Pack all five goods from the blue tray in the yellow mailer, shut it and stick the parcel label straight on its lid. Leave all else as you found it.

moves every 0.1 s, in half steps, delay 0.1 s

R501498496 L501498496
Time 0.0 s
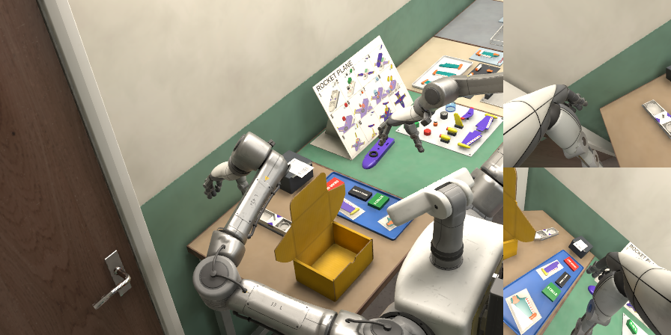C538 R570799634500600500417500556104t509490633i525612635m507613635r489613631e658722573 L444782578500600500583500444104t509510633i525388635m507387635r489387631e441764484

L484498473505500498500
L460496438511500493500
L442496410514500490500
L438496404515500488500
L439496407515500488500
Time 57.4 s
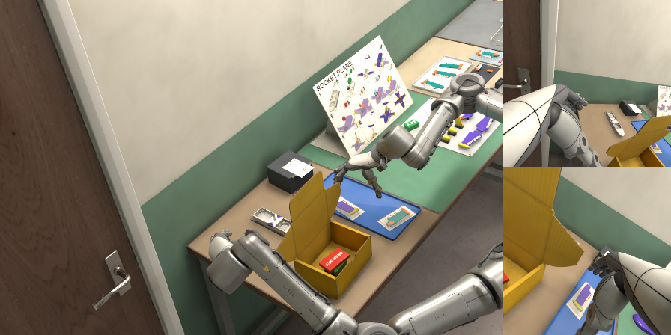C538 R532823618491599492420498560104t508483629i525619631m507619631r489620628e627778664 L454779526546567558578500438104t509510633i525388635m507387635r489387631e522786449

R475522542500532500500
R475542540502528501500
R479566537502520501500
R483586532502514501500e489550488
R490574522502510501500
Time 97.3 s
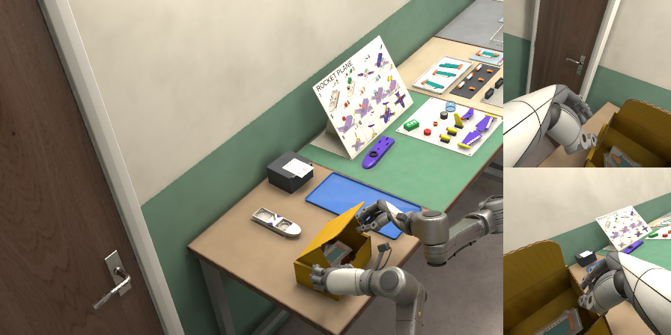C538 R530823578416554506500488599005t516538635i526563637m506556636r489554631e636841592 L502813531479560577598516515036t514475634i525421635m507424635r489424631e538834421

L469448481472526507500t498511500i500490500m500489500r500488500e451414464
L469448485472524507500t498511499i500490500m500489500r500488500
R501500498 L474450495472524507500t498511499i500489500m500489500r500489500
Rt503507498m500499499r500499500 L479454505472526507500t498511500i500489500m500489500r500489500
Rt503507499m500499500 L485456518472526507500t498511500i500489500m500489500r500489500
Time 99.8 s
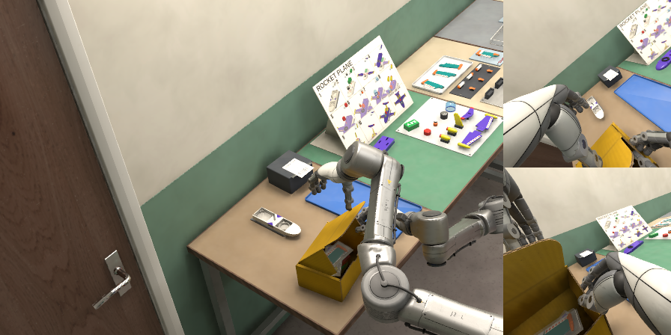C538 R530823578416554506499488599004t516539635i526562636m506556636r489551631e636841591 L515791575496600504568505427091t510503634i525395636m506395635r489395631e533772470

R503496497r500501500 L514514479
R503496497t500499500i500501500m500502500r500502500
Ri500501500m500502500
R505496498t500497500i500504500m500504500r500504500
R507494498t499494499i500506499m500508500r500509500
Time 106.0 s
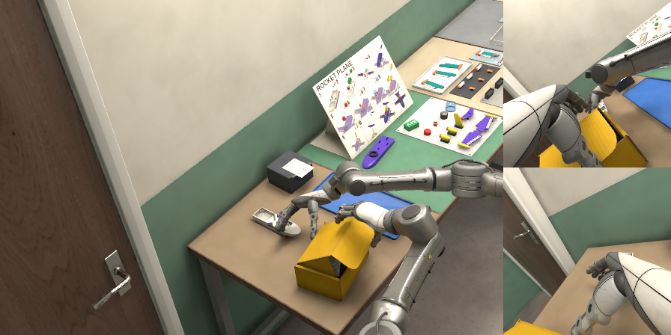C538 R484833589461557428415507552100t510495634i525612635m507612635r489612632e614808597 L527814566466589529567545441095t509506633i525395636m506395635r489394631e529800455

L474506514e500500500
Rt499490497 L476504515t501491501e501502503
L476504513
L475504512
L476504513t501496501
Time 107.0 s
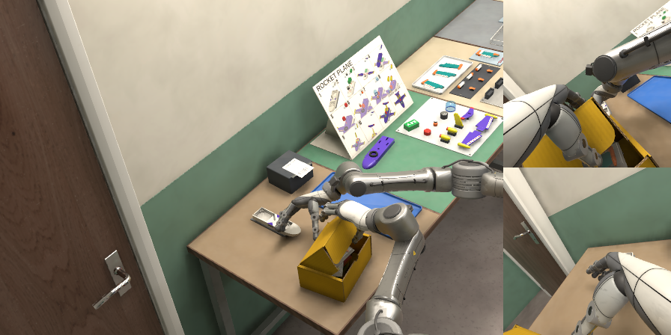C538 R484833589461557428415507552104t508488632i525612635m507612635r489612632e614808597 L518816571465589530567546441089t510500634i525395636m506395635r489394631e529800457

Rt500498499 L500504500493500491500t500499500
Rt500499500 L497508503485500482500
Rt500501500 L497512503480500478500t500500499
Rt500502501 L497512503480500478500
Rt500503501 L497512503482500479500t500501500
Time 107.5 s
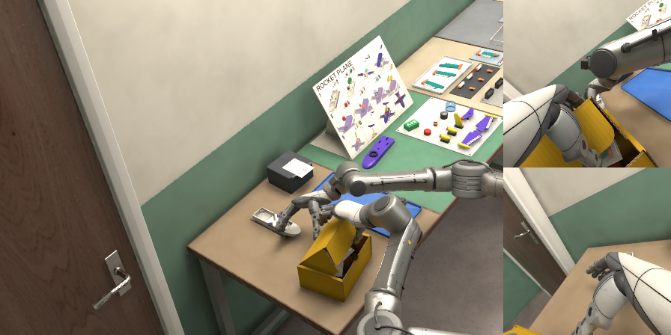C538 R484833589461557428415507552104t509489632i525612635m507612635r489612632e614808597 L517819572480596517572526436090t510501633i525395636m506395635r489394631e530796461

L497514503482500479500e507476523
L497512503482500479500
L497512501483500481500
L503510499491500490500
L506508494
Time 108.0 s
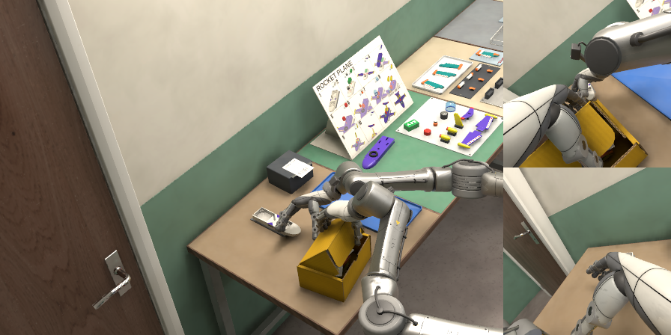C538 R484833589461557428415507552104t509491633i525612635m507612635r489612632e614808597 L518823573497600503575504434094t510504633i524393635m506395635r489394631e531791466

L507510492503500503500i501503500
L507510492t500497501i501504500
L510510491503500503500i501505500m500502500
L511508491t501496501
L511508491i500506501
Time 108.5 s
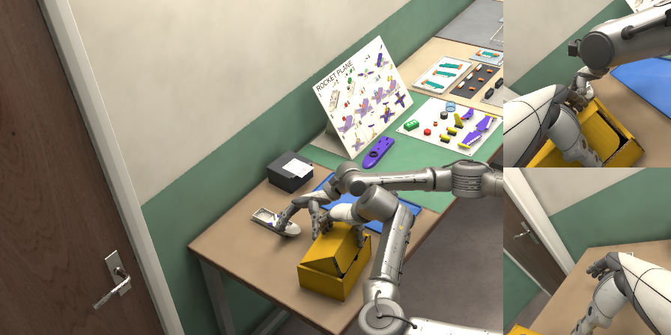C538 R484834589461557428415507552104t509491633i525612635m507612635r489612632e614808597 L519825571494600505575508435094t510504634i525393634m507394635r489394631e531794464

L510506491
L507504492500500500500i500506502m500503501
Lt501496500
L503502497i499507502m500504501
Li499508501
R504492501t501504500i500497500m500498500r500499500 L506502494500502500500i499508501m500505500
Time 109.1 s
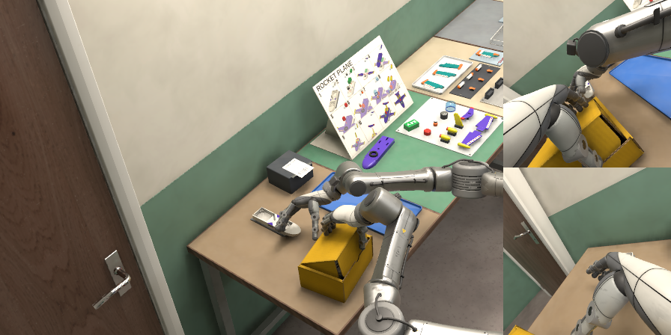C538 R484833589461557428415507552104t509491633i525612635m507612635r489612632e614808597 L521825571493600506575509435093t510502634i525393635m507394635r489394631e531794464

R512464525t501507501i500493500m500495500r500495500 L523496483504504506500
R522436548502502501500t502510500i500491500m500491500r500492500 L540490469509504511500i499507501m500504500
R526448553515506501500t502510500i500490500m500490500r500490500 L548484466514504515500
R523478550527512501500t502511500i500490500m500489500r500489500e523478525 L543486468514502515500t500500501i500504501m500499500e492516474
R520496547534516501500t502511500i500489500m500489500r500489500e524488521 L531496479505500504500t500502500i500501500m500497500e496506488
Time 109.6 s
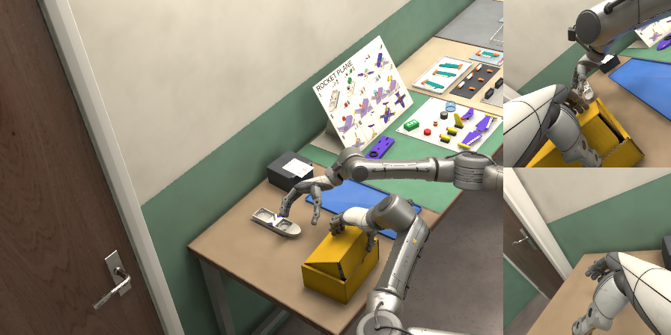C538 R488825600458562434417503555082t511503633i525600635m507602635r489602631e619802603 L528823566484598514572521434084t510500634i524400636m507399635r489394631e529798457

R520498547535516502500t502511500i500489500m500489500r500489500 L517510487494500492500t500503500i501500500
R520498547535516502500t502511500i500489500m500489500r500489500 L513518492489500488500
R520500545535516502500t502511500i500489500m500489500r500489500 L513522492488500487500i501500501
R520500547535516502500t502510501i500489500m500489500r500489500 L511524493488500487500
R520500545535516502500i500495500m500495500r500495500 L506526494488500487500i501500500
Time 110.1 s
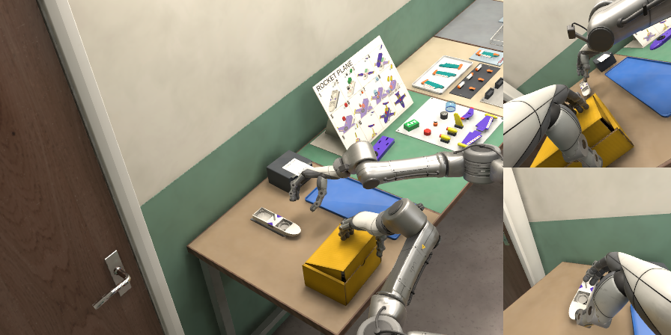C538 R493825614449578464426482565048t513519634i525583635m507584635r489585632e626803607 L532827563491599508573512433090t510503634i525397636m506395635r489394631e529799458

R518500544534516499500t500501500i500496500m500495500r500495500 L503518497493500491500
R518500544534516501500i500499500m500499500r500496500 L501502496496502494500i500500499
R518500546535516502500t500506499i500495500m500497500 L491474490496508499500i500498500m500503501
R518502546535514502500t500501500i500499500m500499500r500499500 L476452483496514501500i499498500m500504501
R518500546535516502500t500503500i500498500m500499500 L457454472496522501500m500501500
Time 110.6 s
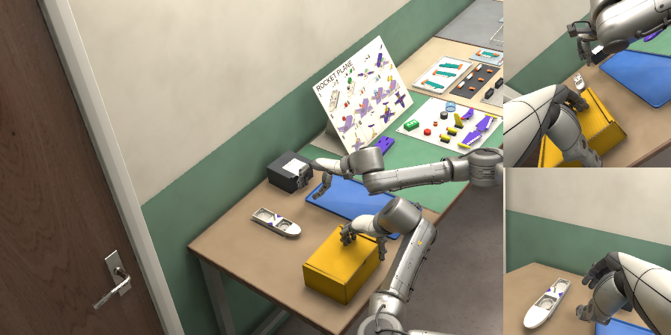C538 R497826629446584499436460565036t514525634i525576635m506578635r489577632e629808607 L532826562496600502571505430091t510503634i525396636m506395636r489394631e528796457

R518502544535516502500t500499500i500501500m500499500 L443470463496528501500e477470450
R517504544535516502500 L436480459496530501500
R518504546536516500500i500501500e497518490 L436482459493532502500
R517504548535516502500e495518490 L437482461493532502500
R515506550534516501500 L437480461493532502500
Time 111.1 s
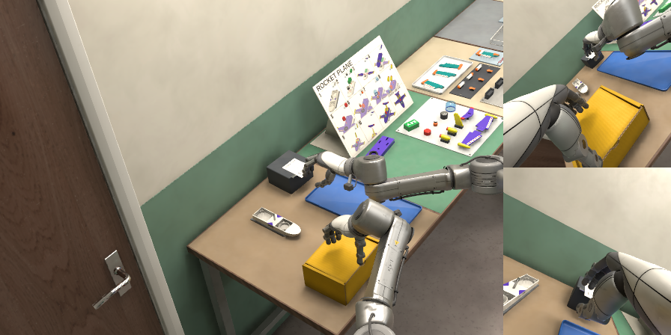C538 R502827644448578533445439557035t514525634i525576635m506577635r489578632e630814606 L516820552495600498550501413091t510503634i524395636m506396635r489394631e523788443

R495524551525512500500 L438482459493532502500
R479536550516506501500 L438482459493532502500
R483528530508504501500 L435484461493532502500
R495508509 L437482461493532502500
L440480460493532502500
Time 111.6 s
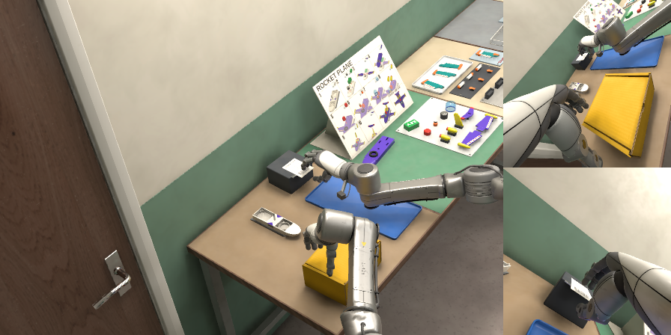C538 R500833656451571550450430550036t514525634i525577635m506577635r489578632e624817600 L499816542492599493521495402091t510503634i524395636m506396635r489394631e521782435

L444482461493530502500
R503498499 L466490476497520501500
hold
L501498498
hold
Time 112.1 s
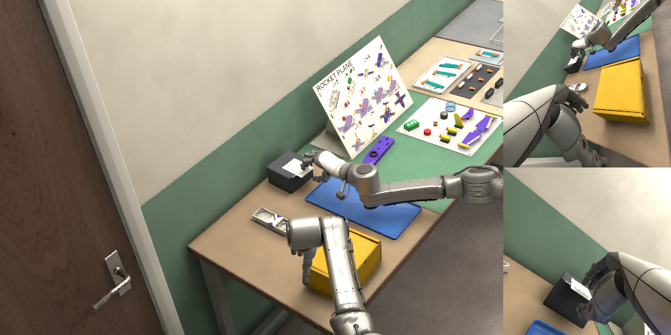C538 R500833656451571550450430551036t514525634i525577635m506577635r489578632e624817600 L489813536490599492504492400091t510503634i524395636m506396635r489394631e521780434

hold
hold
R490500509t500502500i500497500m500497500r500496500
R478504522t501504500i500495500m500495500r500494500
R473504524
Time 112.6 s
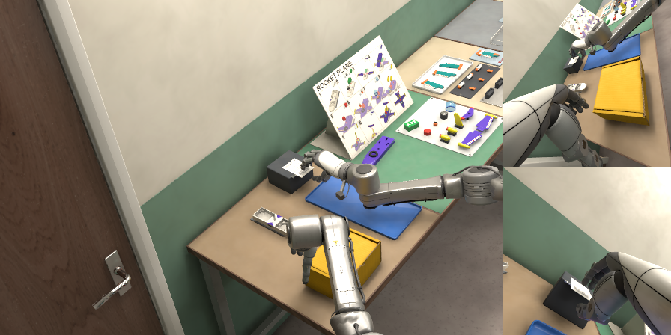C538 R498833658450571550450430551033t515526634i525575635m506576635r489576632e620816598 L489813536490599491504492400091t510503634i524395636m506396635r489394631e521780434

R478502522i500495500m500495500r500494500
R489498513t500503500i500495500m500495500r500494500
Ri500495500m500495500r500494500
Rt500503501i500495500m500495500r500494500
Rt500503500i500495500m500495500r500494500
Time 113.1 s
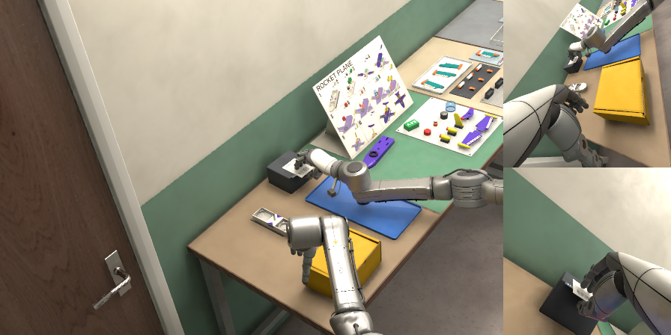C538 R493834662450571550450430551021t515531634i525567635m506568635r489566632e614814594 L489813536490599491504492400091t510503634i524395636m506396635r489394631e521780434

Rt501504500i500495500m500495500r500494500
R504496495t501505500i500495500m500495500r500494500
Ri500495500m500495500r500494500
R506494496t501504500i500495500m500495500
R506496496t501505500i500494500m500500499
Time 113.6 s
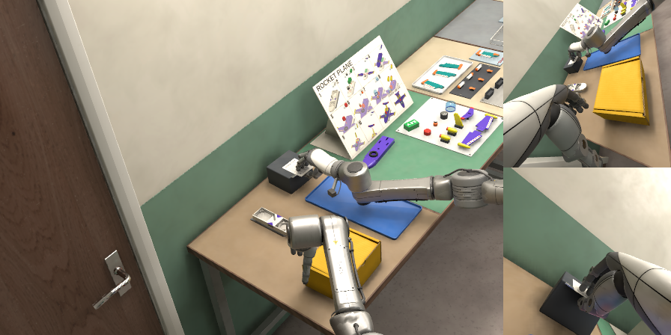C538 R494834662450571550450430551008t516536634i525560636m506561636r489557632e615814595 L489813536490599491504492400091t510503634i524395636m506396635r489394631e521780434

R506496496t501505500i500496499
R506496496t500502500i499499499
Rt500503499i498495498m500497500r500498499 L501500498
R504498495t500506498i498492498m500495500r500497498
R503496497t501509497i498490497m500495499r500496498
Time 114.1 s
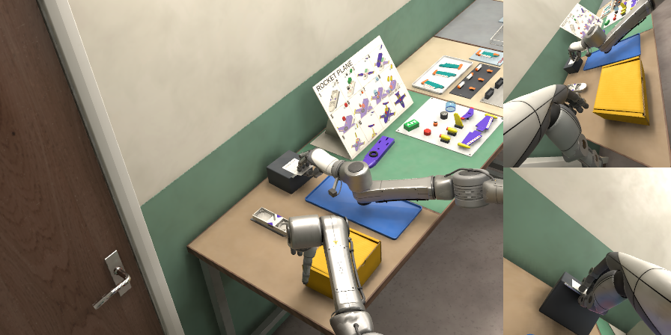C538 R494834662450571550450430550003t517540634i525559636m506560635r489557632e615815595 L489813536490599491504492400091t510503634i524395636m506396635r489394631e521780434

R501488498t500508497
R497482501t500508497i498490496m500495498r500498499
R497472503t500508498m500496499
R496464505t500508498i499493498m500498500
R494454506t499508498
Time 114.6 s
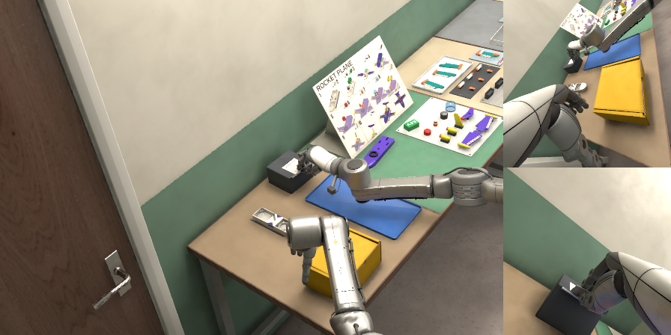C538 R493830663450571550450430551000t517543633i524555635m507556635r489554630e614812595 L489813536490599491504492400091t510503634i524395636m506396635r489394631e521780434

R491446507t499508498m499497499r500501500
R494432504t499509497i499493497m499496498e483460500
R502426494t499509497e498462512
R513446458502498501500t499510497e524490523
R522472419t499509497i498493498e541516527
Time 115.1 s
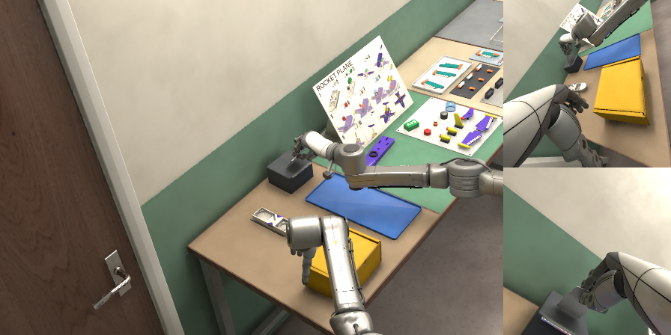C538 R492814663450571550450429550000t517543634i525554635m506556635r489555630e615805599 L489813536490599491504492400091t510503634i524395636m506396635r489394631e521780434

R526486401500498500500t499508497i498494498r500501500
R527488399500496500500t499509497i498493498
R525486397t499510497
R525488397500498500500t499511496i499496498
R525490397498498499500t499510496i499495498e509514499
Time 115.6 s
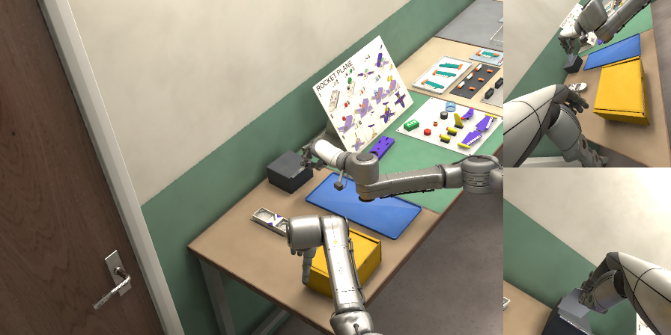C538 R498810637449570549449429549000t517542634i525554636m506556635r489556630e625811604 L489813536490599491504492400091t510503634i524395636m506396635r489394631e521780434

R525490398498496499500t498510497i499494498e505510498
R525490398t498509497e498514493
R525494397501498498500t498509497e492520487
R523496396501496498500t498509497e489520483
R523496396t498510497e486520480
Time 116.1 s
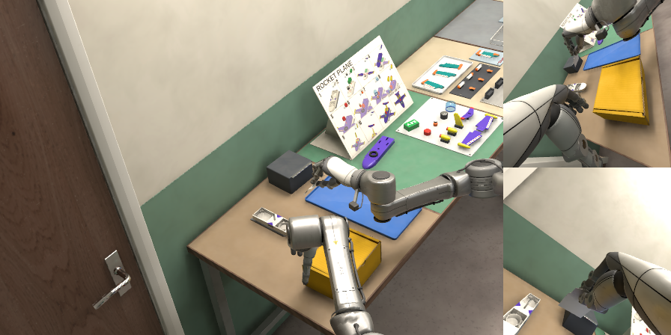C538 R505809611448571548448429547000t517542634i525554636m506556635r489556630e626815602 L489813536490599491504492400091t510503634i524395636m506396635r489394631e521780434

R525498398500498500500t498510497e480520478
R525500397500498500500t498510497e477522475
R525504397500498500500t497510497e474522470
R525504397500498500500t497510497
R525504397500496500500t497510497
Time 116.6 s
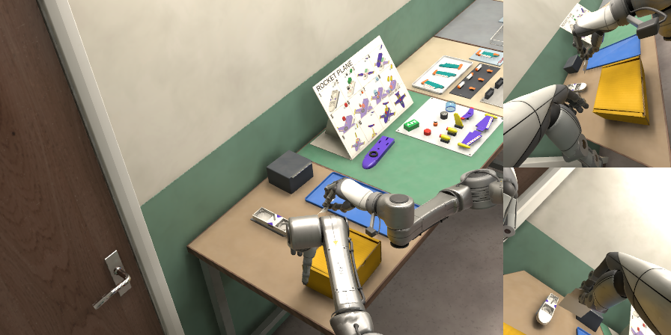C538 R512809584446570546447429546000t517542634i525554636m506556635r489556630e620821596 L489813536490599491504492400091t510503634i524395636m506396635r489394631e521780434

R525504398t497510496
R525504398498498499500t497510496e463518455
R523504404498498499500t497510496e464512458
R515500438t497510497
Rt497510497
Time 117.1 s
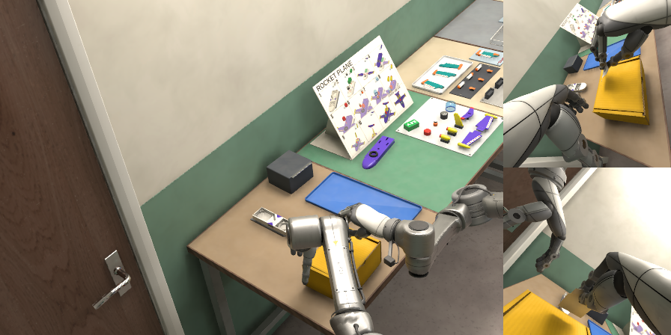C538 R518810558445571545445429545000t517542634i525554636m506556635r489556630e613825586 L489813536490599492504492400091t510503634i524395636m506396635r489394631e521780434

Rt496508497i499496498r500501500
Rt497506498i499497499
Rt497506498
Rt497507497m500497499r500501501
Rt497507497
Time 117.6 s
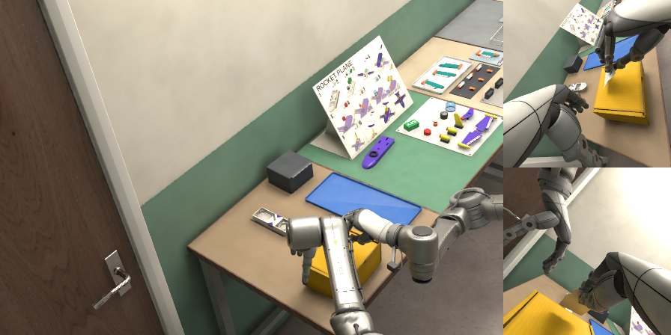C538 R518810557445571544445429545000t517542634i525554636m506555635r489557630e612826585 L489813536490599492504492400091t510503634i524395636m506396635r489394631e521780434

Rt497507498
R502500501t497507498m500498499r500499500
Rt497507498
R502498501t497507497
Rt497507497
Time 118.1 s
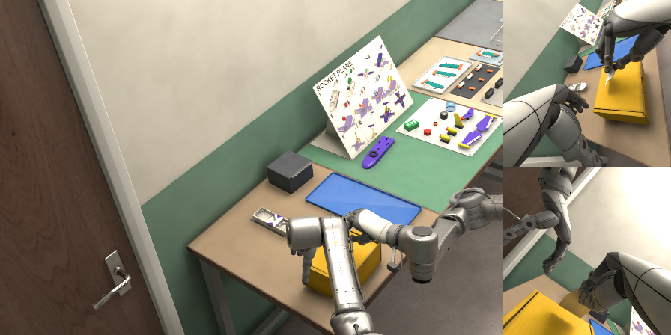C538 R518811557445571544445430545000t517542634i525554636m506555635r489557631e613826586 L489813536490599492504492400091t510503634i524395636m506396635r489394631e521780434

R502508501t497507498r500499500
R500526500t497507498
R500536500t497507498 L515502512499502502500
R502534501t497507498 L538510537499508502500
R507534498t497507498r500499500 L555518555498512499500
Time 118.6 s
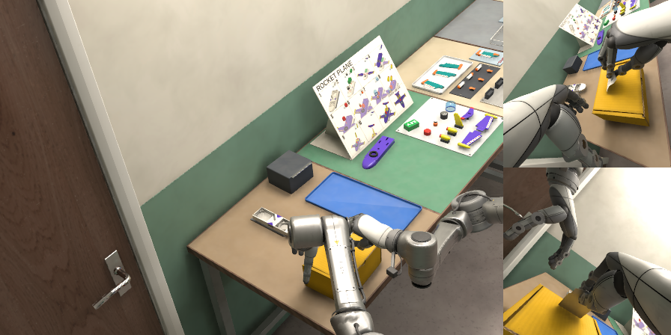C538 R517817558445571545445430545000t517542634i525554636m506555635r489556631e615829585 L492814539489599492501492400091t510503634i524395636m506396635r489394631e521780437

R513538494t497507498e513516500 L561520561498512499500
R513538492t497507498 L556528551500510500500e510514539
R511528491t497507498 L544542537502508501500
R507516492t497507498r500499500 L529540521
Rt497507497 L514522507
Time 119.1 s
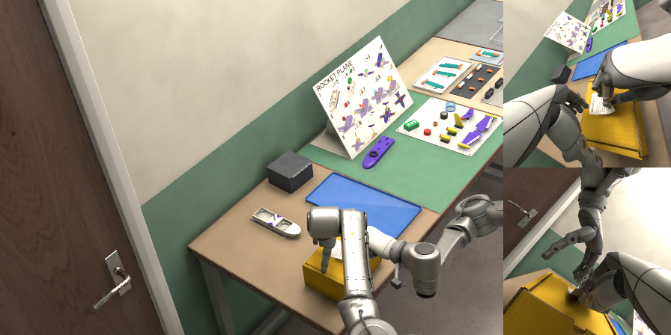C538 R520826556445571544445429545000t517542634i525554636m506555635r489555631e618833584 L504823551489599492493491401091t510503634i524395636m506396635r489394631e523785446

Rt497507497
R503498499t497507497 L503496499500502500500
Rt497507498r500499500
Rt497507498
Rt498504499i500498500m500499500 L503508499
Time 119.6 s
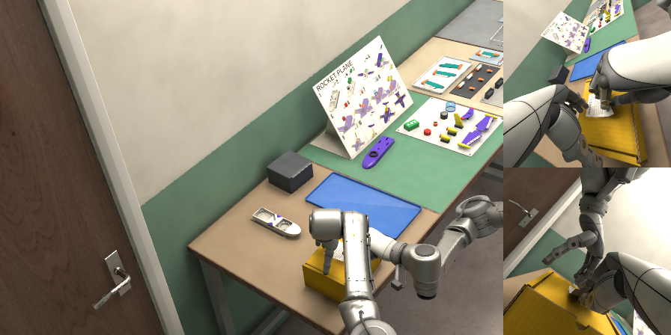C538 R520826556445571544445429545000t517542634i525554636m506555635r489554631e618834584 L505824551489599492492491401091t510503634i524395636m506396635r489394631e523785446

R500496500t500500499i500501500m500499500r500501500 L503524497
Rt500499500m500501500 L503526497
R500496500t500499500r500502500 L503514499
Rt500499500i500501500m500502500r500502500 L501510498
R499498502t500498500i500502500m500502500r500502500 Li501500500
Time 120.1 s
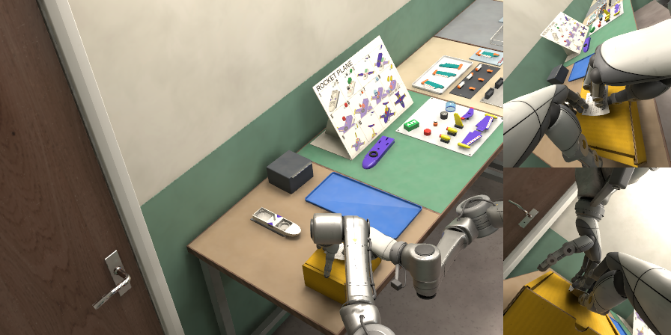C538 R520825556445571544445429545000t517540634i525555636m506556635r489555631e618833584 L505827551489599494492493401091t510503634i524396636m506396635r489394631e523788445

R499498502t499494500i500505500m500506500r500506500
R499496502t498490500i500510500m500509500r500510500
R499496502t498490500i500510500r500510500 Li501500499
R499496502t499491500
Rm500502500
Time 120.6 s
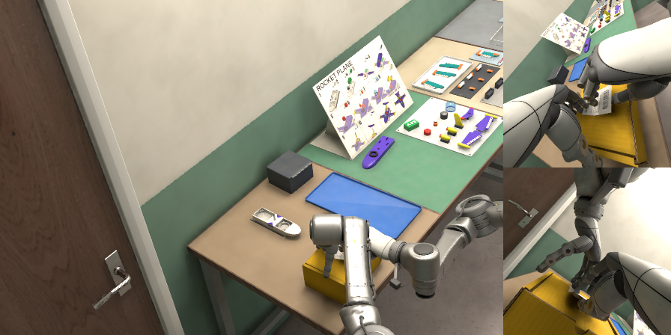C538 R519825556445571544445429545020t515530634i525566636m506566635r489566631e618833585 L505827551489599494492493401091t510503634i525395635m506396635r489394631e523788445

R502494501
Lm500499500
Rt500499501 Li501500501
Rt500500501
Rt500501501
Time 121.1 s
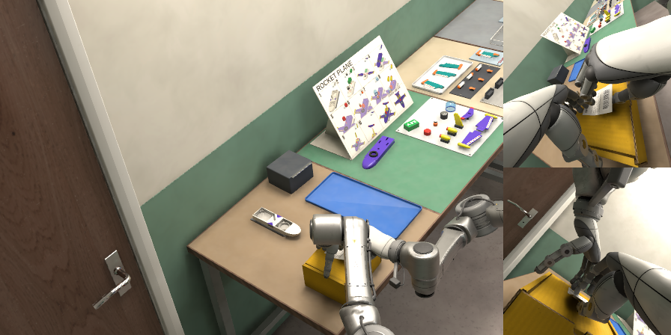C538 R519825557445571544445429545023t515528634i525567636m506566635r489567631e618833585 L505827551489599494492493401091t510503634i525395635m506395635r489394631e523788445

Rt500502500
Rt500502500
R503498499t500502500
R506498496t500503500
R506498494
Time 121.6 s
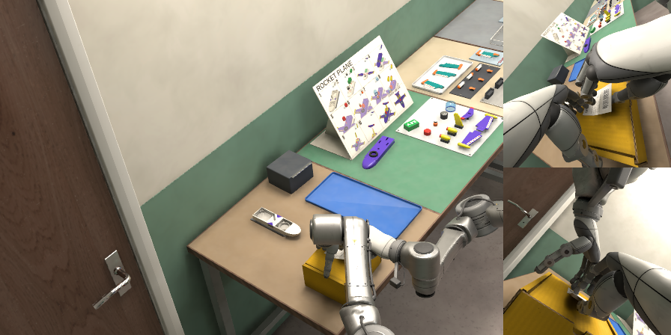C538 R519825556445571544445429545020t515531635i525567636m506566635r489567631e618833585 L505827551489599494492493401091t510503634i525395635m506395635r489394631e523788445

R510496491 Li500500501
R513496488t500501499
R518496485t500500499 Li499499500
R524494481
R527494478
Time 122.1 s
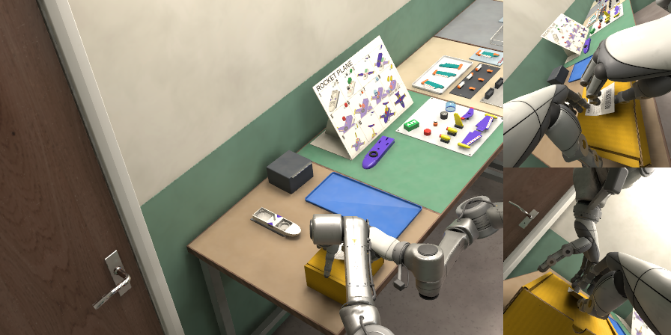C538 R522825554445571545445429545018t516533634i525567636m506566635r489567631e618834584 L505827551489599494492493401091t510503634i526396636m506395635r489394631e523788445

R530494474t500499500e500504494 Li498499499
R521498482
Rt500501501 Li499501500
R503500499t500502501
hold
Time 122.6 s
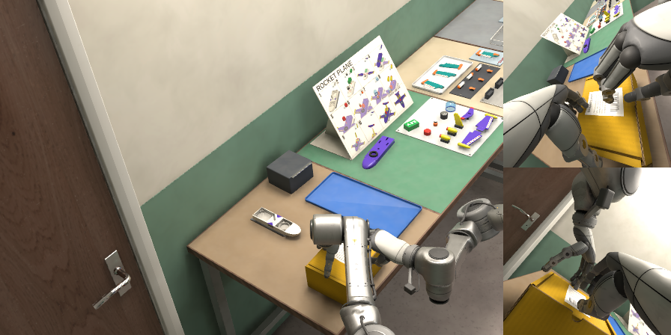C538 R527824550445571544445429545018t516533635i525567636m506566635r489567631e618835583 L505827551489599494492493401092t510503634i525394635m506395635r489394631e523788445

Rt500502500 Li498502500
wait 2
R500500500
hold
R500500500 Li499502501
hold
Li499503501
R505498498t500499500i500501500m500501501r500501500 L499506497
R526484479t499496500i500504500m500505501r500505500 L501494496496500501500
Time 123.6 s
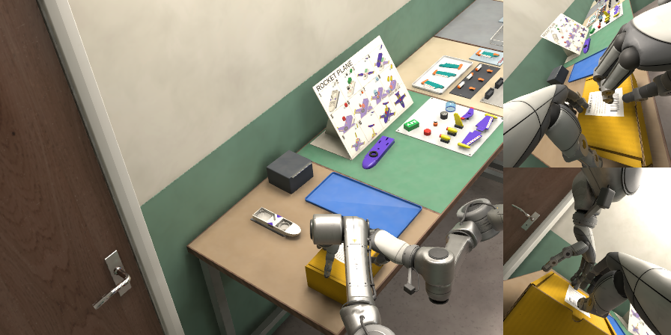C538 R527824550445571544445429545016t516534635i525567636m506566635r489567631e618835582 L505827552489599494492493401091t510503634i525395635m506395635r489394631e523788445

R549468458t499492500i500508500m500508501r500508500e487518470 L510482491
R559456446502502501500t498490500i500510500m500511500r500511500e486540442 L540482476497500501500
R558450448t498489500i500511500m500511500r500511500e486552417 L566492462i500499500
R549438458500504500500t498489499i500511499m500511499r500511500e483546409 L551510469i501498500
R538428469t498489499i500511500m500511500r500511500e468520421 L518522489
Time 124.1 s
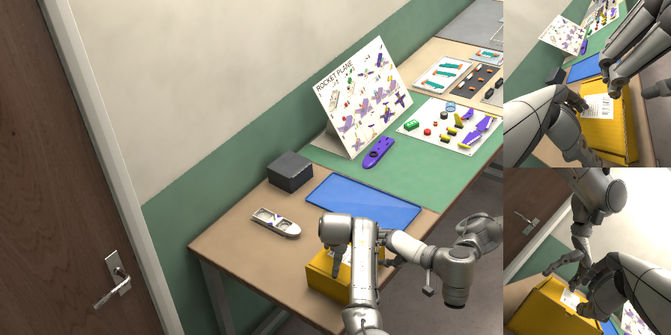C538 R539814539445571545446429545041t514523635i525579636m506580636r489580631e615845567 L514825546488599493491492401090t510503634i524397636m506395635r489394631e522788438

R527420478t498489499i500511500m500511500r500511500e454488444 L502520501
R520422484t498489500i500511500m500511500r500511500e455482446
R513450492t498489500i500511500m500511500r500511500e474492459
Rt498488500i500511500m500511500r500511500 L503504499
Ri499509500m500509500r500509500 L505492498i500499499
